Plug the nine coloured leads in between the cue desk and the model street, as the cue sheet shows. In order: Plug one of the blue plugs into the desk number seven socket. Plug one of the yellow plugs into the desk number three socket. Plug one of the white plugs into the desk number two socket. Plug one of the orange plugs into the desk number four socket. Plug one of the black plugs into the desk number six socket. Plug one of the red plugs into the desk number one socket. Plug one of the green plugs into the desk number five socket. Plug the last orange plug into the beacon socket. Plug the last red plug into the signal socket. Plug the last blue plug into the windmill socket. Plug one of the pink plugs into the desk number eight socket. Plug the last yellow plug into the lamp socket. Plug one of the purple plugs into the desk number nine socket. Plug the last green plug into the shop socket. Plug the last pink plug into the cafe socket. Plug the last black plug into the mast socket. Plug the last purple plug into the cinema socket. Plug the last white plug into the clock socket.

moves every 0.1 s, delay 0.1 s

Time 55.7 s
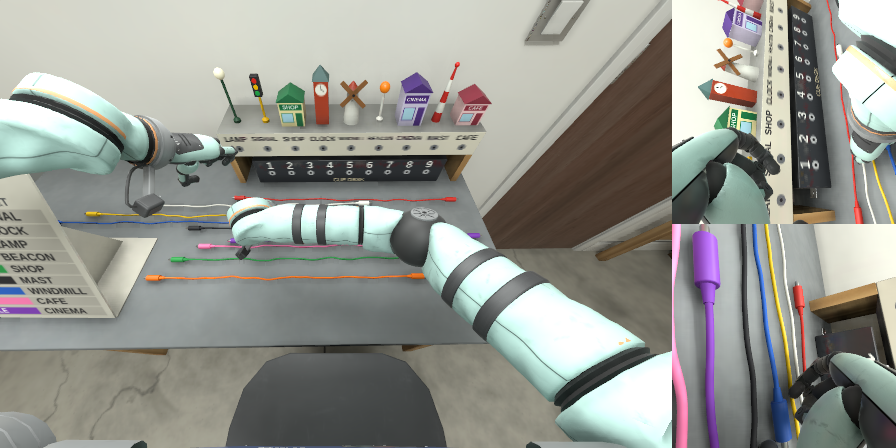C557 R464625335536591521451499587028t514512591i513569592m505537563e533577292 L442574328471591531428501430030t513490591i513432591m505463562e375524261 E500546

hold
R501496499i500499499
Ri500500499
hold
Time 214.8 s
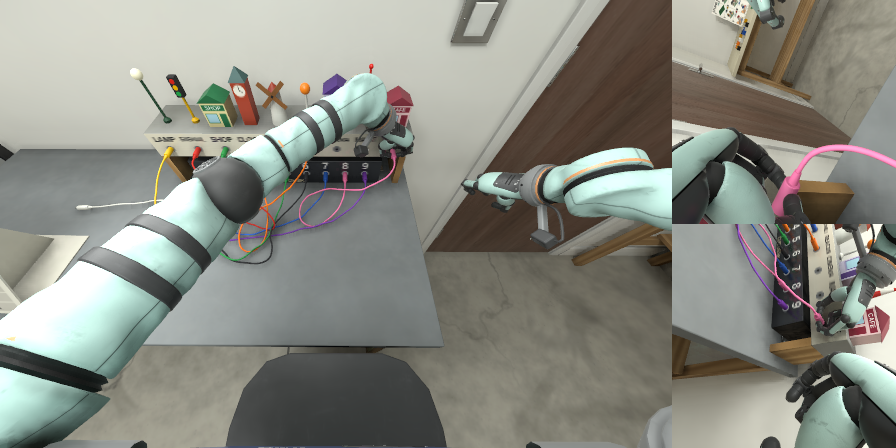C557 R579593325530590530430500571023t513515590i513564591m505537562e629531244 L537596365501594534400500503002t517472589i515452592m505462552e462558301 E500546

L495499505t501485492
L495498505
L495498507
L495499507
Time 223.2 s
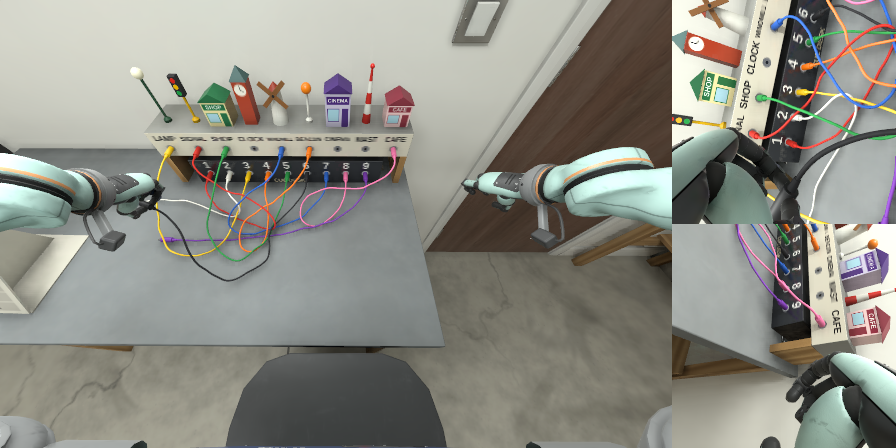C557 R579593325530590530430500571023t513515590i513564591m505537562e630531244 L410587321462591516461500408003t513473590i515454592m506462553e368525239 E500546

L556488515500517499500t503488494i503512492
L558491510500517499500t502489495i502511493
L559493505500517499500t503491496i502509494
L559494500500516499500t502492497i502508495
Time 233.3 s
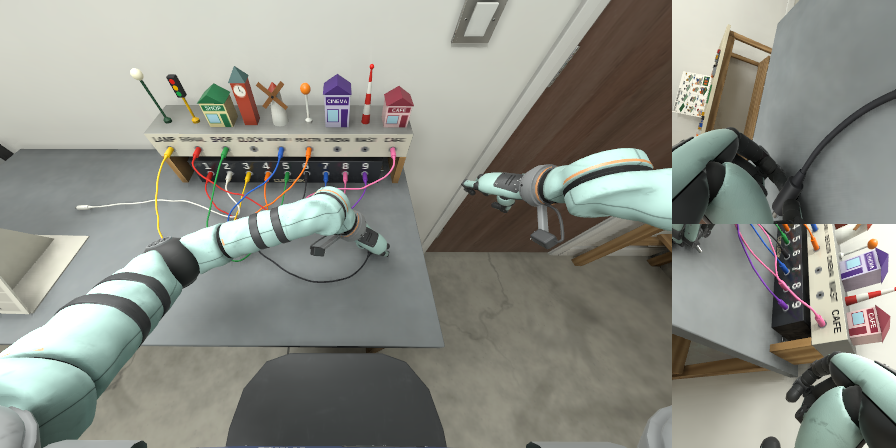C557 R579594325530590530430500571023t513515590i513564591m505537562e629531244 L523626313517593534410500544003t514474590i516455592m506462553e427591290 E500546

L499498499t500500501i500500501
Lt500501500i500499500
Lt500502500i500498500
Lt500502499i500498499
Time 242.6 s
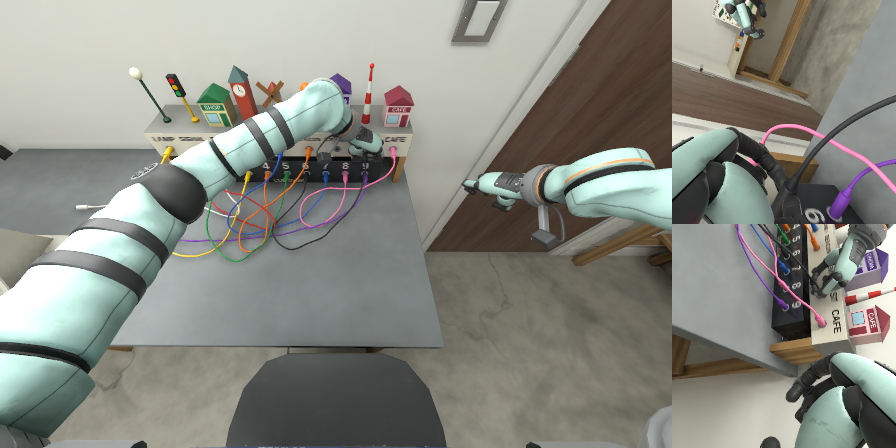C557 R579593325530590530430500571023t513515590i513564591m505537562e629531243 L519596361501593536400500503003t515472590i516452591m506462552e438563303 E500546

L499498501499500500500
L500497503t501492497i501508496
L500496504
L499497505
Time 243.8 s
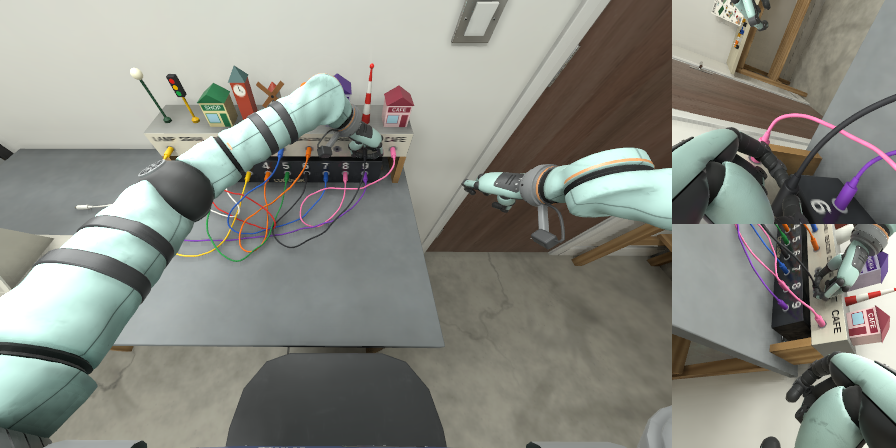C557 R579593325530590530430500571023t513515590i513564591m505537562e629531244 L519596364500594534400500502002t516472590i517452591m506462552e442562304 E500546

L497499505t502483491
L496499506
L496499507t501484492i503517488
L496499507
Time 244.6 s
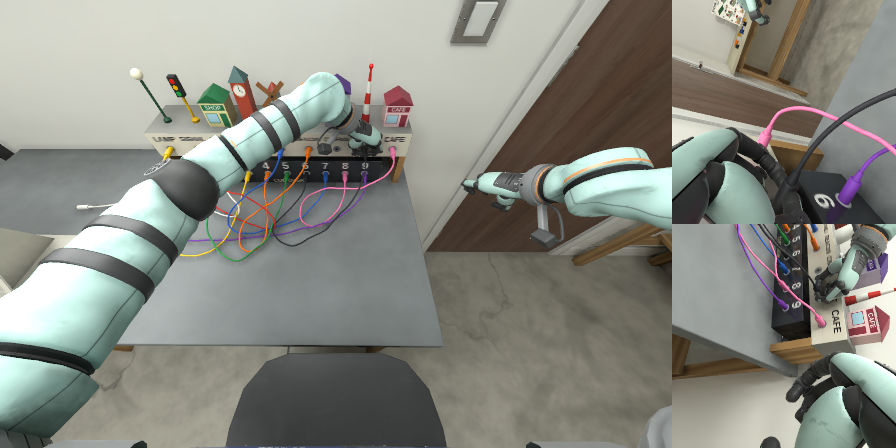C557 R579593325530590530430500571023t513515590i513564591m505537562e629531244 L519596367500594535400500503001t517471589i516452592m506462552e443561304 E500546

hold
L496499501t500489495i502513492
L496499499t500497499i501504498
L496498499t500501500i500499500
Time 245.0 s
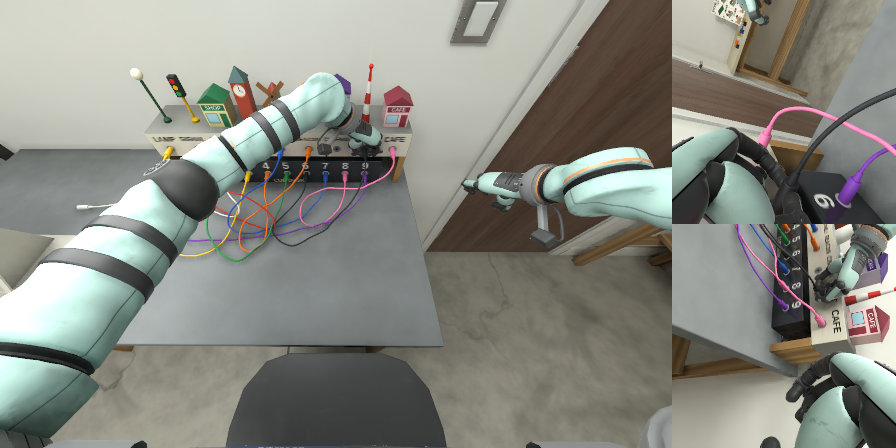C557 R579593325530590530430500571023t513515590i513564591m505537562e629531244 L519596366501594535400500503001t517471589i516452592m506462552e443561304 E500546

L497498498t500502500
L498496497t500502500i499499500
L498492496t500503500i500499499
L498484494t499506501i499494499m500501502
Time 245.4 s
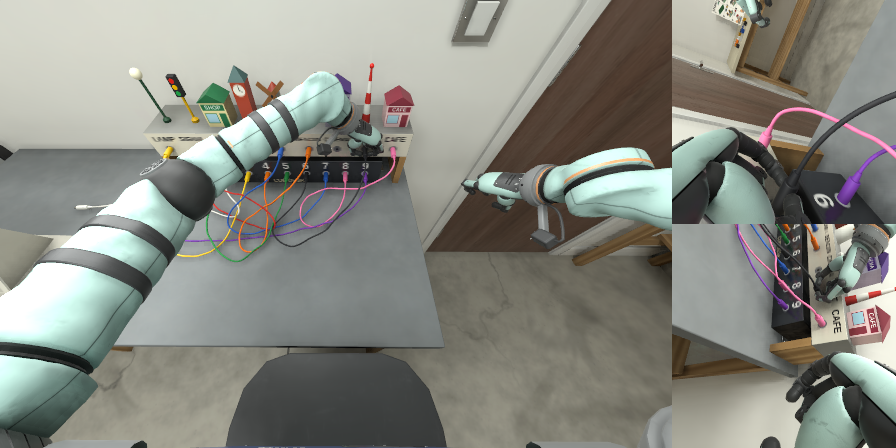C557 R579593325530590530430500571023t513515590i513564591m505537562e629531243 L519595365500594535400500502005t517473590i516448593m506462552e442561304 E500546

L496478491t498512501i499487498m500501505
L482481488500499500500i498488499m500502506
L467486486500496500500t498507501i499493500m500501506
L454489484500488500500t498503500m500500505
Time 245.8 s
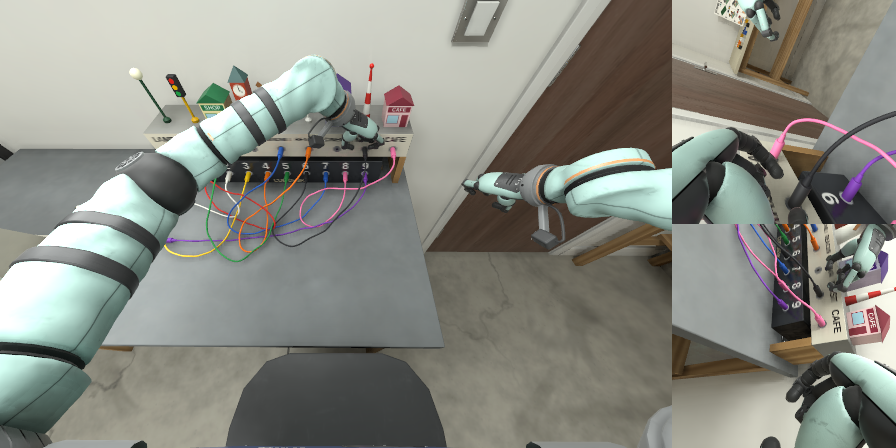C557 R579593325530590530430500571023t513515590i513564591m505537562e629531243 L513588362500594535400499501021t515483591i514437591m506464558e436558304 E500546

L445492482500481500500
L442495480500478500500
L443497479500478500500m500500501
L443498480500479501500i499500500
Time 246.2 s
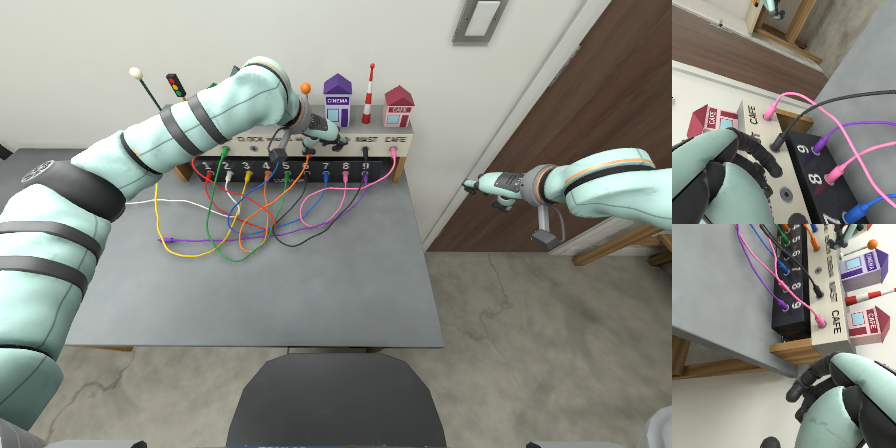C557 R579593325530590530429500571023t513515590i513564591m505537562e629531243 L490585354490593535404500472023t513485591i514436591m506463561e413557299 E500546

L443499480500480501500
L443501480500480501500
L442502481500480501500
L442503481500480501500
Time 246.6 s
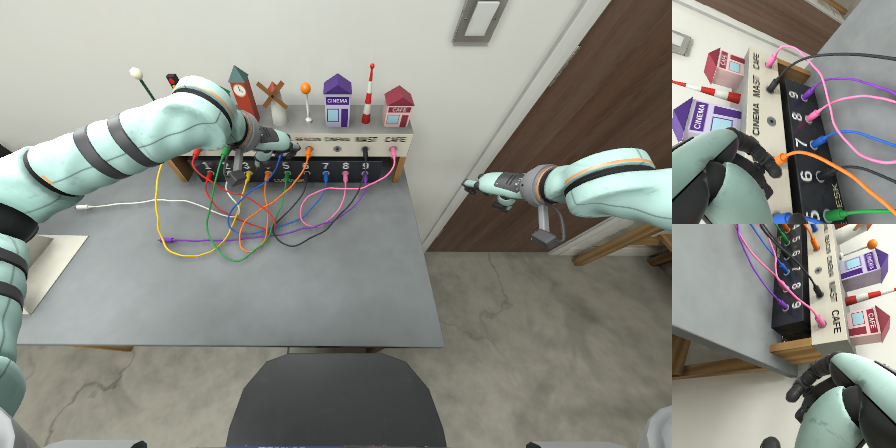C557 R579593325530590530429500571023t513515590i513564591m505537562e629531243 L465585346479592532417500444023t513485591i513436591m506464562e392554288 E500546

L443504480500480501500
L443505480500480501500
L443507480500480501500
L443509481500480501500
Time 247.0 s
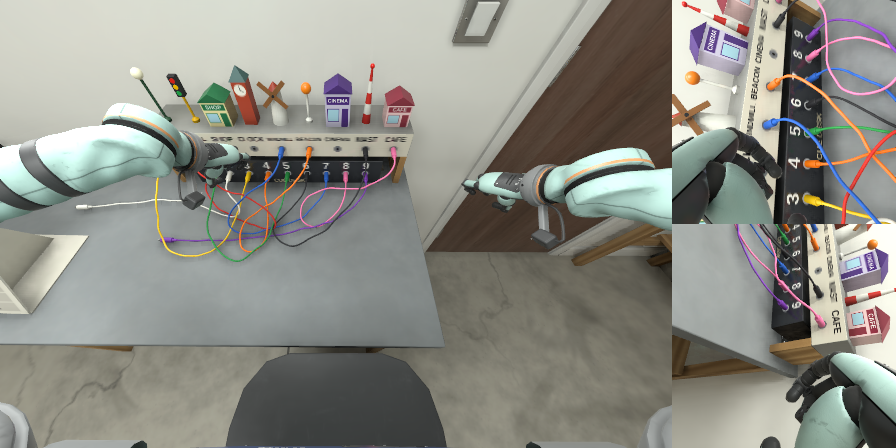C557 R579593325530590530429500571023t513515590i513564591m505537562e630531244 L439588338470592525437501422023t513485591i513436591m506464562e377549272 E500546

L444511481500479502500
L444513481500479502500
L445515481500479501500
L446519481500479501500
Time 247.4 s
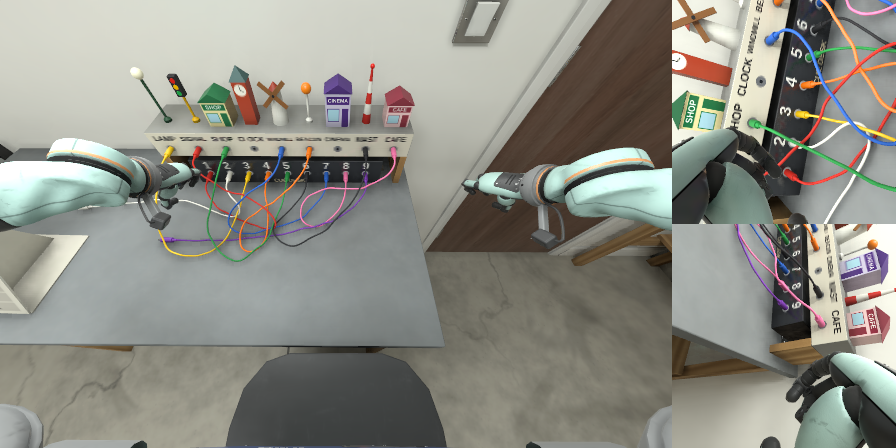C557 R579593325530590530430500571023t513515590i513564591m505537562e630531244 L414594330462591515464500407023t513485591i513436591m506464562e368541255 E500546

L448522482500479502500
L452527483499481502500
L457531485499485501500
L470526489500492501500
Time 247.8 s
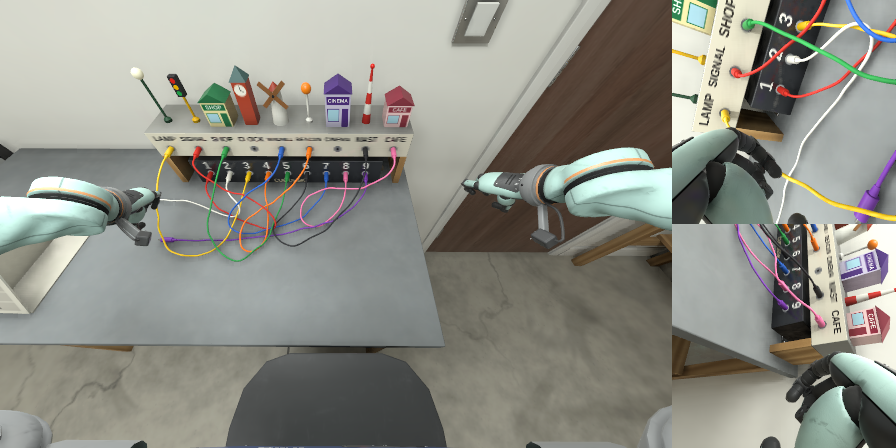C557 R579593325530590530430500571023t513515590i513564591m505537562e630531244 L392605323458591503493500400023t513485591i513436591m506464562e366535245 E500546

L483518493
L493509496
L499502498
hold
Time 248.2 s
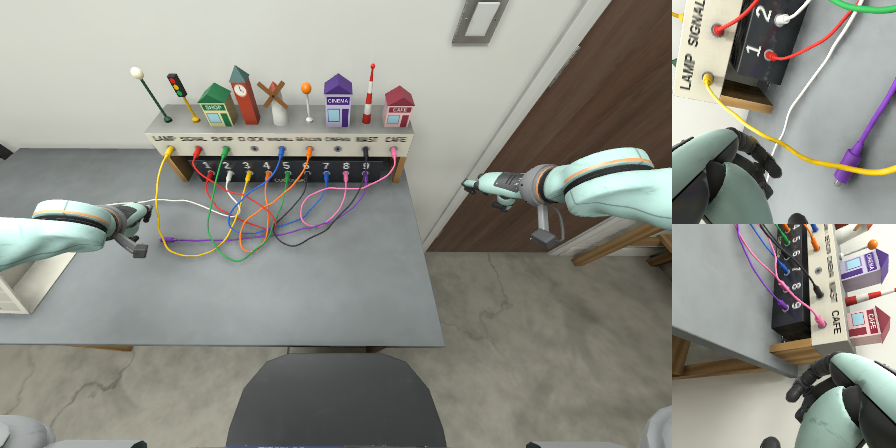C557 R579593325530590530430500571023t513515590i513564591m505537562e630531244 L385612321458591501497500400023t513485591i513436591m506464562e366536243 E500546

hold
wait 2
L502498500
hold
hold
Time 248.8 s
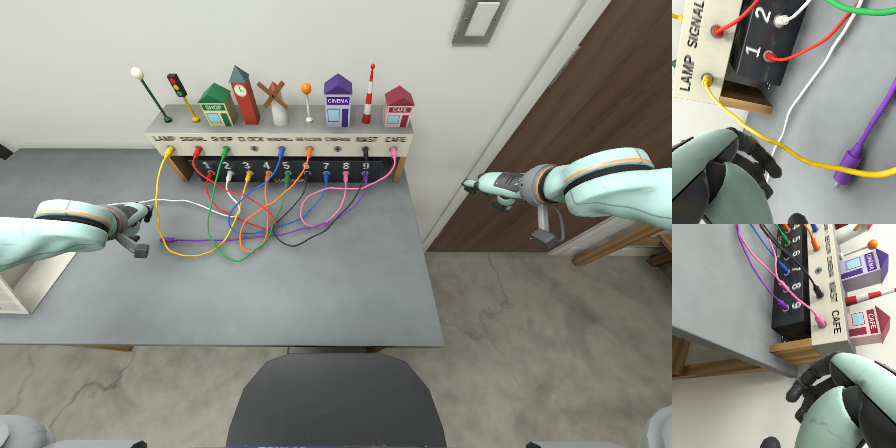C557 R579593325530590530430500571023t513515590i513564591m505537562e630531244 L385612321457590501497500400023t513485591i513436591m506464562e366536243 E500546

hold
L499518499t501495500i501505500
L499534500
L499530500i501505500
L500518499t500497500i500503500
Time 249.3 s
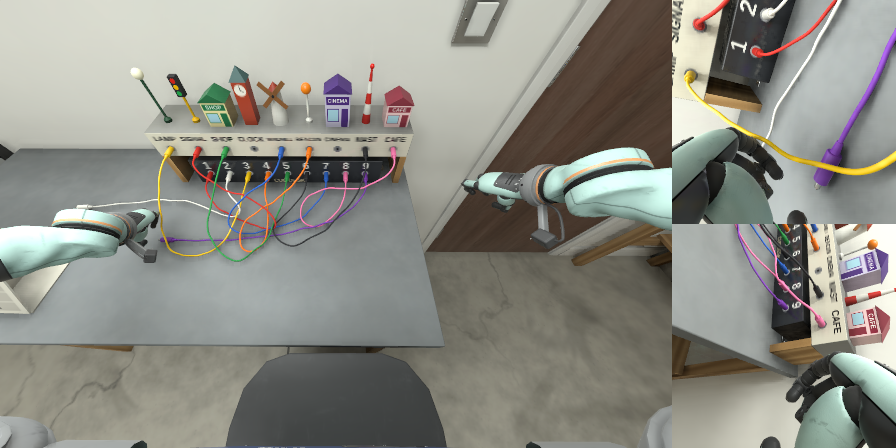C557 R579593325530590530430500571023t513515590i513564591m505537562e630531244 L385620321458591501497500400018t514482591i514439591m506464562e365542245 E500546

L502507499i500502500
L504501499t500498500
L509500499t500499499i501504499
L513500499t500495498i501508498m500500498
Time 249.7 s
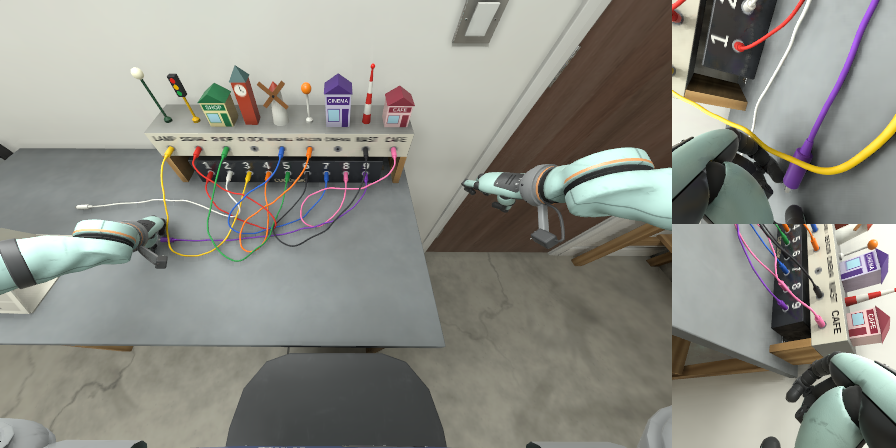C557 R579593325530590530430500571023t513515590i513564591m505537562e630531244 L386625321457590501497500400013t514479591i514442591m506464562e365546246 E500546

L514499499t501493497i502509497m500500497
L513499499t501495498i501506498e501504506
L510500499t500503501i499494502m499500502
L506501499t500506502i498491503
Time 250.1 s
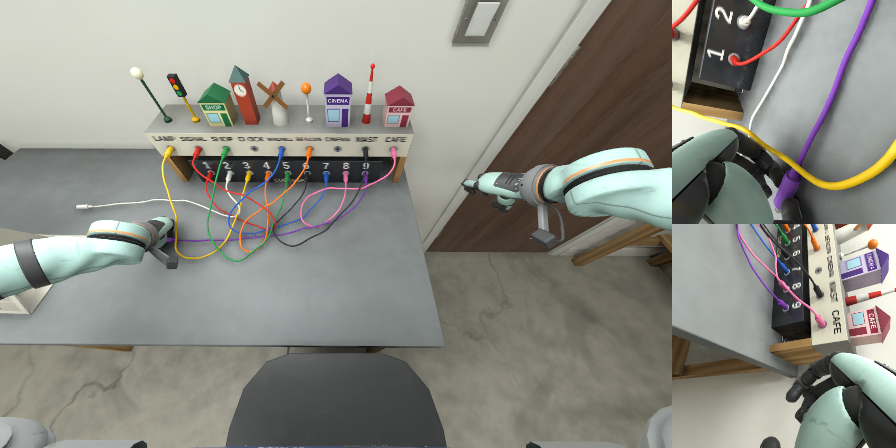C557 R579593325530590530430500571023t513515590i513564591m505537562e630531244 L391626321457590501497500400004t514473588i516450589m506464559e366549248 E500546

Lt500506503i498490503m500500502
L500499499i498491503m500500501
Lt500503502
Lt500503501i499495502
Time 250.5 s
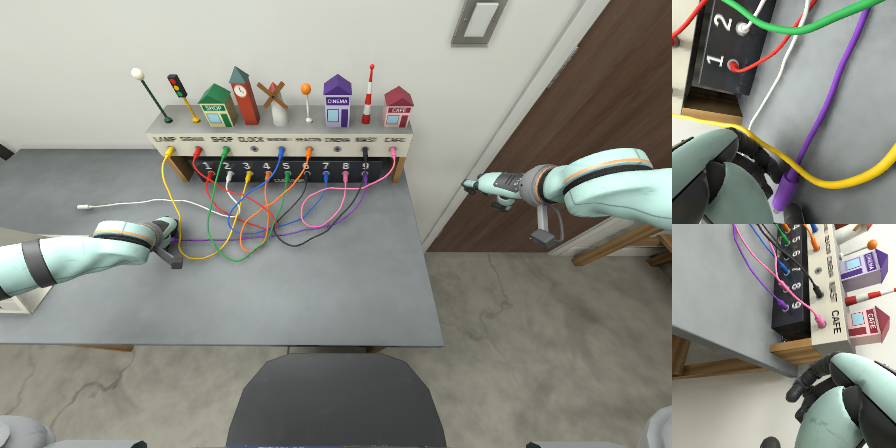C557 R579594325530590530430500571023t513515590i513564591m505537562e629531244 L393626321457590501497500400012t514478590i514443591m505464562e366550249 E500546

hold
Li499497502
Li499498502
L500500500t501501501
L503500500500499500500
L504501500t501500500i500499501
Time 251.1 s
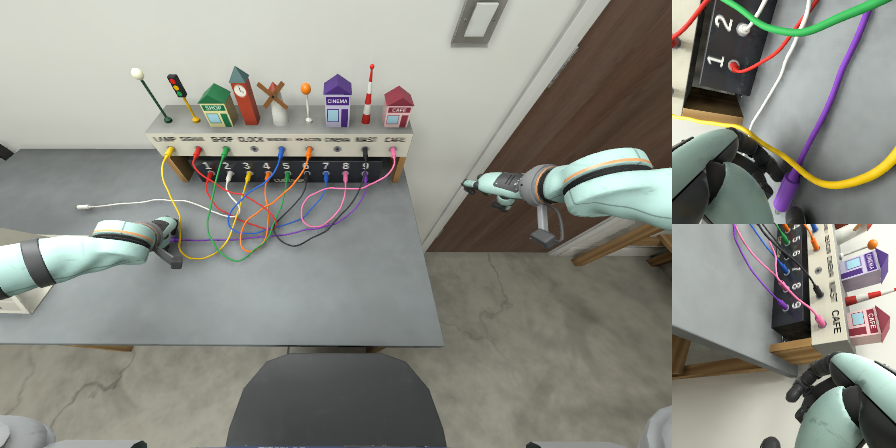C557 R579594325530590530430500571023t513515590i513564591m505537562e629531244 L393625321457590501497500400015t514480591i514441592m505464562e366550249 E500546

L502503500t501499500
L501504500i500500501
L501504499t501498500i500500501
L500504499i500501501
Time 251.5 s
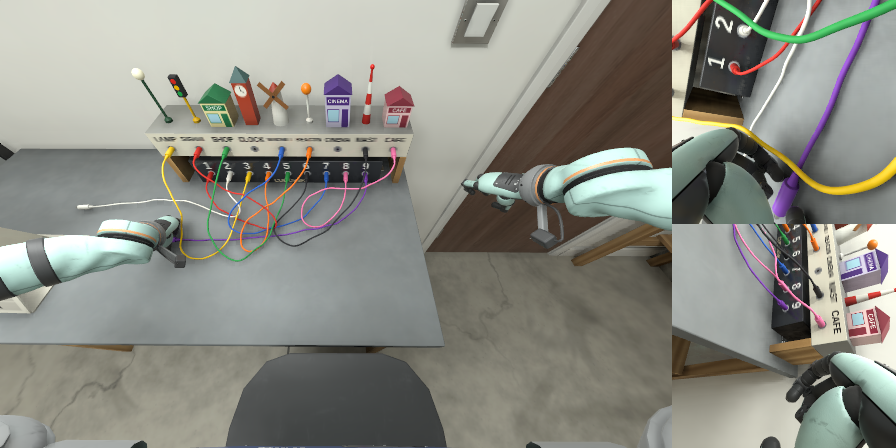C557 R579593325530590530430500571023t513515590i513564591m505537562e629531245 L394626322457590501498501400016t514480591i514441592m505464562e366551250 E500546

hold
Lt501498500
Li500501501
hold
Li500501501
Lt501499500
hold
Li500502501
Lt501500500
hold
L501501498t501501500
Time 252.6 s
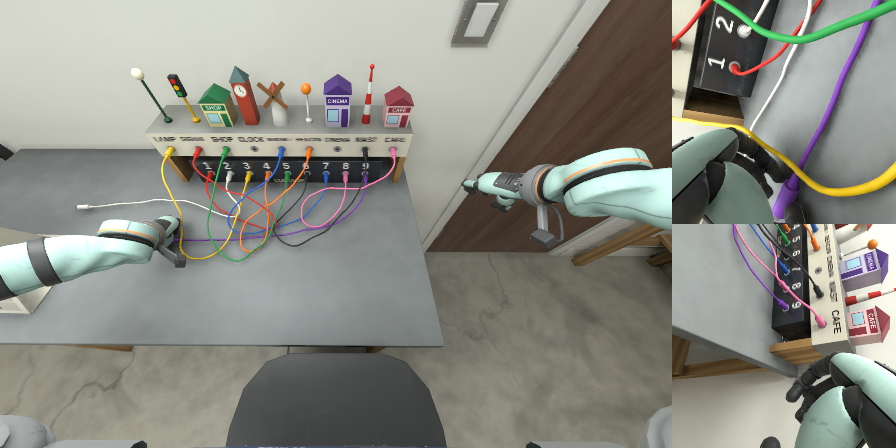C557 R579594325530590530430500571023t513515590i513564591m505537562e629531244 L394626322457590502498501400012t514477590i514442591m505464562e366551250 E500546

L501499498
L500498498t500501500
hold
L499500498t499500500
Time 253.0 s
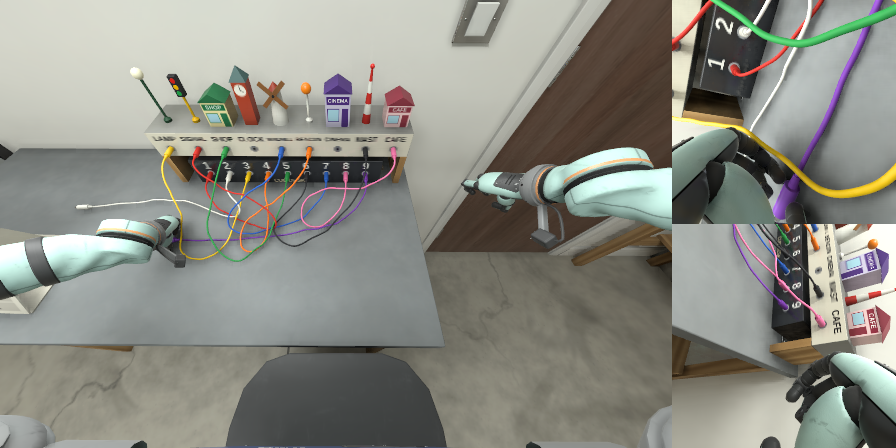C557 R579593325530590530430500571023t513515590i513564591m505537562e630531244 L394625321458591501498500400012t515478590i514443592m505464562e366550249 E500546

L500501499
L500502499
L500504499
hold
L500504498
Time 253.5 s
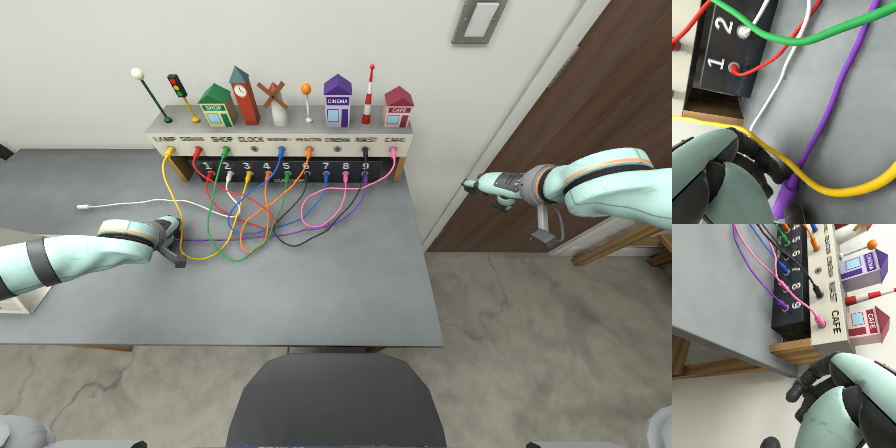C557 R579593325530590530430500571023t513515590i513564591m505537562e629531244 L394626322457590501498501400012t514478590i514444591m505464562e366551250 E500546

hold
Li500499501
Lt500502501i500498501
L500501498t499508502i499492501
L500497499t499510502i499490501
L500495499t499510502i499490501
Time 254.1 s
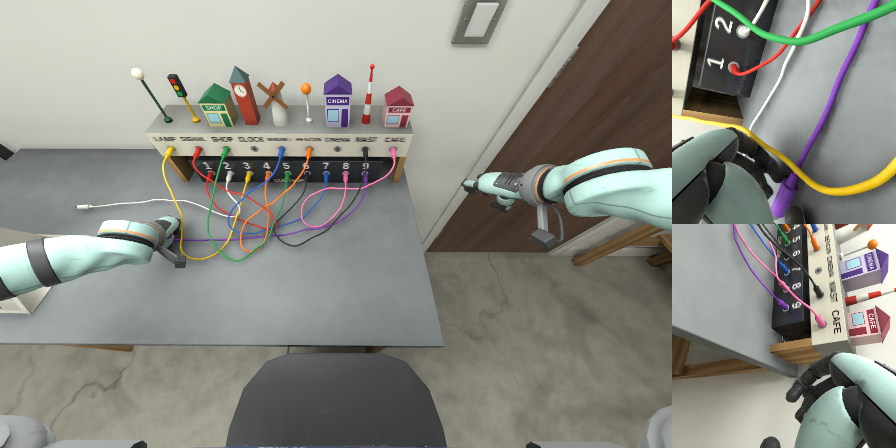C557 R579594325530590530430500571023t513515590i513564591m505537562e630531244 L394626321458591501498500400017t513481591i514440591m505464562e366551250 E500546

L500494499t500505499i500495500
L500495499t500499499i500501500
L500496499
hold
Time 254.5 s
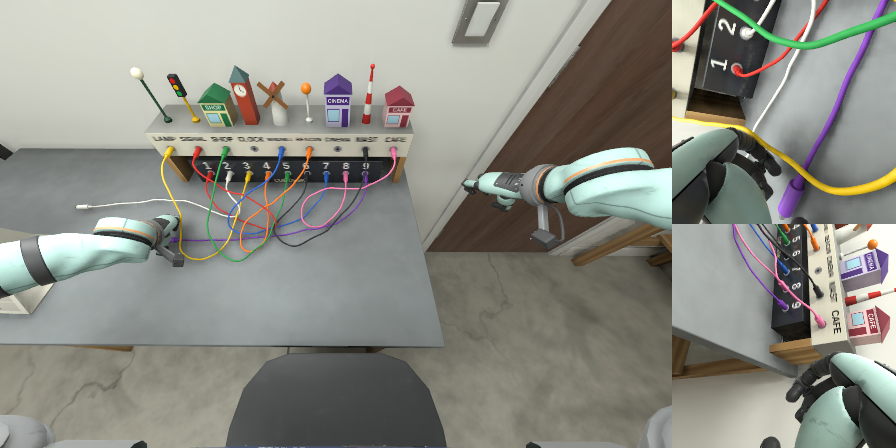C557 R579593325530590530430500571023t513515590i513564591m505537562e630531244 L394624321458591501498500400026t513487591i513434592m505464562e366550249 E500546

hold
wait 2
L500499499500501500500i500502500
L499499499500502500500t501496500i501505500
Li501506500
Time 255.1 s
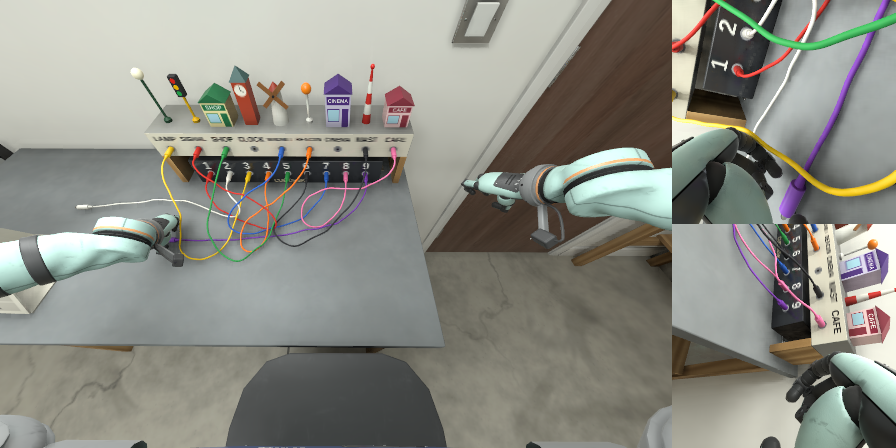C557 R579593325530590530430500571023t513515590i513564591m505537562e630531244 L394624321457590501497500400023t513486591i513436592m505464562e366549249 E500546

L500500498i501505500
L500502499t500498500i500506500
L500503499t500498500i500505500
L500504499t500497500i500506500
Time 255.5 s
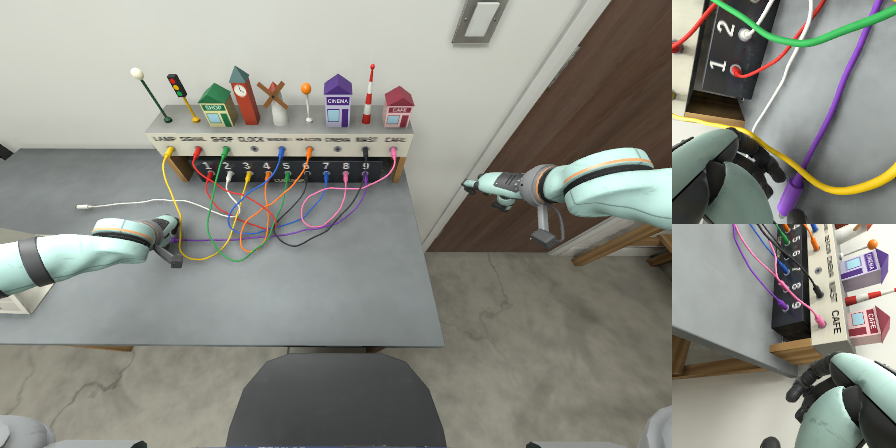C557 R579593325530590530430500571023t513515590i513564591m505537562e630531244 L394625321458591502496500400016t514482591i514443592m505464562e366550249 E500546

L500504499t501496500i501506500
L500504499t501496500i501505500
Lt501496500i501505500
L500504498t501496500i501505500
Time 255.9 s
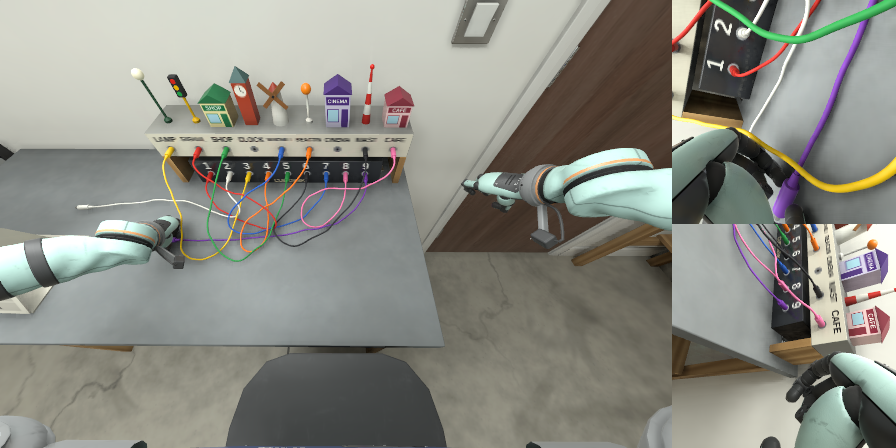C557 R579594325530590530430500571023t513515590i513564591m505537562e629531244 L394626322457590502496500400010t514478591i515448591m505464562e366551249 E500546

hold
Lt500497500i500504501
L500503498t501501500i500499501
Lt501495498i501505498m500500499
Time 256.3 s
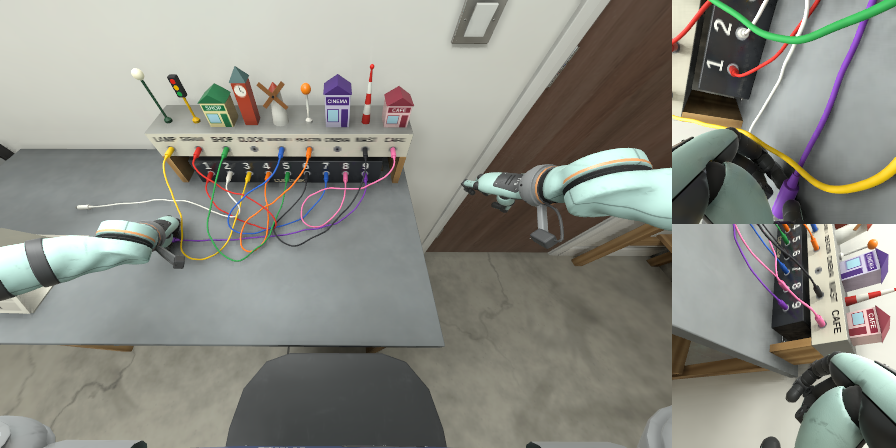C557 R579594325530590530430500571023t513515590i513564591m505537562e629531244 L394626322457590502496500400005t514475590i516451591m505464562e366551250 E500546

Lt502489495i502511495m500500497
Lt503484493i503514492
Lt502486493m500500497
Lt502485493i503514492m500500497
